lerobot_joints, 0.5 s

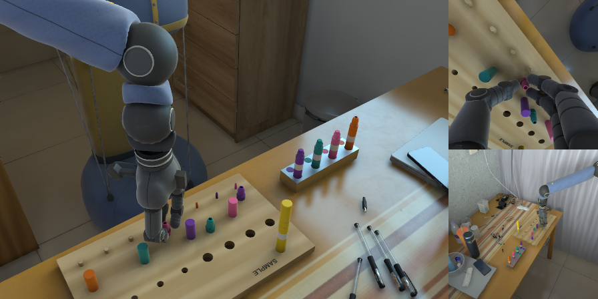R joints 109 34 -123 88 -69 19 6, 853 -263 47, -5 3 -100, -73 68 6, 12, tips 0 -18 176, 15 16 178, -15 16 178. Torso joints 551. Base. Camera 1369 -461 686, -65 42 -64, 54 84 0
{"j1.pos": 108.9, "j2.pos": 33.6, "j3.pos": -122.8, "j4.pos": 87.8, "j5.pos": -68.7, "j6.pos": 19.4, "j7.pos": 5.5, "grip.pos": 8, "thumb_x.pos": 0.0, "thumb_y.pos": -18.2, "thumb_z.pos": 176.2, "index_x.pos": 15.2, "index_y.pos": 15.6, "index_z.pos": 178.0, "middle_x.pos": -15.2, "middle_y.pos": 16.4, "middle_z.pos": 178.0, "t1.pos": 551.4, "forward.pos": 0.0, "left.pos": 0.0, "turn_left.pos": 0.0}

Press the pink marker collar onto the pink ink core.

{"j1.pos": 108.9, "j2.pos": 33.6, "j3.pos": -122.7, "j4.pos": 87.8, "j5.pos": -68.6, "j6.pos": 19.3, "j7.pos": 5.6, "grip.pos": 0, "thumb_x.pos": 0.0, "thumb_y.pos": -13.5, "thumb_z.pos": 176.4, "index_x.pos": 15.2, "index_y.pos": 8.1, "index_z.pos": 178.1, "middle_x.pos": -15.2, "middle_y.pos": 8.7, "middle_z.pos": 178.1, "t1.pos": 551.4, "forward.pos": 0.0, "left.pos": 0.0, "turn_left.pos": 0.0}
